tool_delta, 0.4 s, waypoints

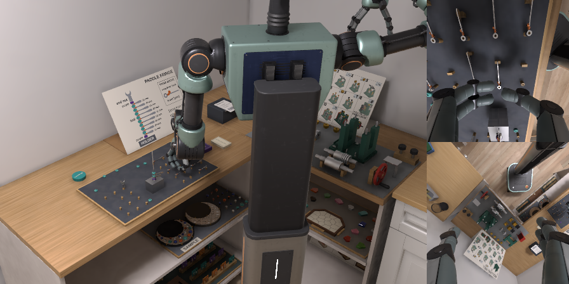R 554 595 1714, 0 100 0, -99 0 -12, 126, tips 0 -75 146, 12 74 147, -12 74 147. L -148 1195 1729, -13 99 -8, 64 2 -77, 10, tips 0 14 129, 12 -13 130, -12 -14 130. Base. Camera 2066, 0 52 85, 100 0 0

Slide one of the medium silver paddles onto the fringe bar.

R500500500500500500500 L502500516501500500499t500500501i500500500m500500500 B500500499
